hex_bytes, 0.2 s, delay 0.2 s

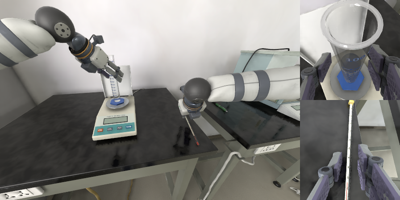R 180 289 386, 23 78 58, 96 -29 1, 25. L -168 119 449, 23 69 68, 95 0 -31, 59. Camera 341, 0 48 88, 100 0 0

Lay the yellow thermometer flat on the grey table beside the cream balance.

800801800800800800C9F803805802800800800C17
